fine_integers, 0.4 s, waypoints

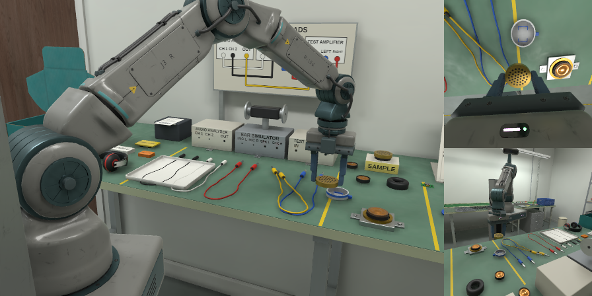R 469 -476 83, 0 -1 -100, -34 -94 1, 55. Camera -397 -279 430, 95 8 -30, 8 -100 1
46928,-47555,8276,30818,-5425,0,5505

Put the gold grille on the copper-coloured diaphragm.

42286,-56266,7451,30822,-5425,-15,5159
